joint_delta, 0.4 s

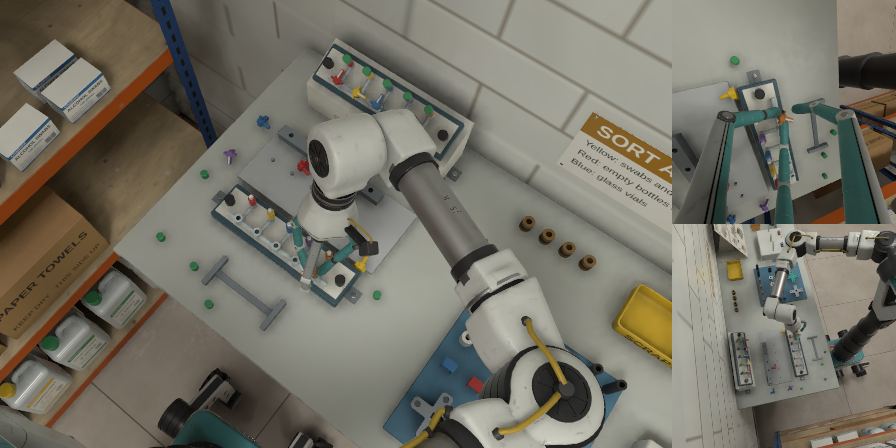R joints 76 33 -88 93 -88 92 106, 428 -60 79, -26 2 -96, -66 72 19, 17, tips 0 -11 200, 18 10 199, -12 7 200. Torso joints 490. Base. Camera 191 -249 1006, 32 20 -92, 54 -84 0

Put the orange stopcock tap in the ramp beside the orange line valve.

R496510502513491485499485t500506498i500500500m506492497 B500500500
